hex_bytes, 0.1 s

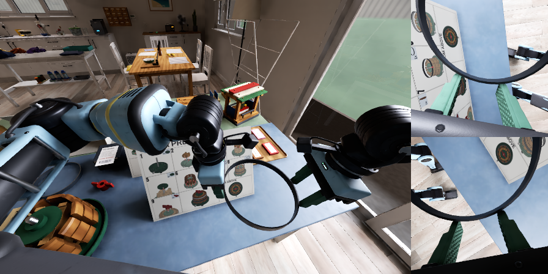R 244 342 168, -22 98 3, 11 0 99, 51. L 40 342 190, 23 97 -2, -11 0 -99, 50. Base. Camera 587, 0 67 74, 100 0 0

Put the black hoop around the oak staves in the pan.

80080080080080080089B8008008008008008008B47DA8B97FC
